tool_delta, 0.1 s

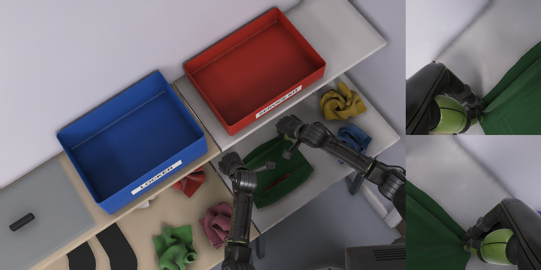R 107 1912 747, -2 100 3, -65 -4 75, 0, tips 17 46 124, 22 56 127, 4 49 126, -12 47 122, -28 49 109. L -69 1914 633, -2 100 3, 43 3 -90, 0, tips 14 -39 125, 23 -51 126, 4 -51 126, -13 -47 122, -27 -49 109. Base. Camera 1932, -9 92 37, 100 10 0

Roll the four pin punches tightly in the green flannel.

R498504496498500500500t502528486i497479492m501491495r500500500l500501500 L498496495502500500500t504467484i496516493m501509495r500500500l500500500
